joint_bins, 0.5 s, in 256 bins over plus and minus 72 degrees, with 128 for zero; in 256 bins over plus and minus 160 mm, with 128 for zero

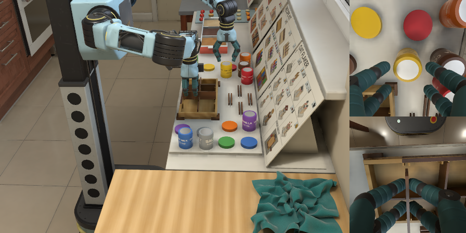R joints 89 32 -109 120 79 -74 1, 354 -69 848, 1 0 -100, 3 100 0, 0, tips 19 -8 130, 19 6 130, -19 7 130, -19 -7 131. L joints 87 48 -100 97 -94 77 49, 492 217 866, 0 0 -100, 100 0 0, 47, tips 19 31 131, 19 -31 131, -19 -32 131, -19 31 131. Torso joints 683. Base. Camera 480 -1524 1673, -11 84 -54, 99 10 -5

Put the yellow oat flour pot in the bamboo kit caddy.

127 128 128 127 129 128 127 0 128 128 128 128 128 128 128 128 128 128 128 128 128 128 128 128 128 128 128 108 128 128 128 128 128 128 128 128 128 128 128 128 128 128 128 128
